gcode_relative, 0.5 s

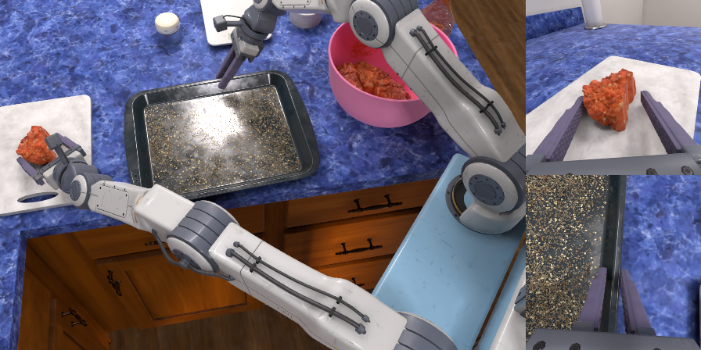R 912 -224 30, 33 37 -87, 74 -68 -1, 20. L 1108 167 29, 93 -15 -34, -16 -99 0, 80. Camera 348 422 905, 31 -45 -83, -82 -57 0

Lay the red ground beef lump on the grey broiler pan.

T1 G91 G1 X0.1 Y0.4 Z0.0 A0.0 B0.0 C0.0 S0.0
T2 G91 G1 X0.8 Y0.6 Z-0.1 A0.0 B0.1 C0.0 S42.4
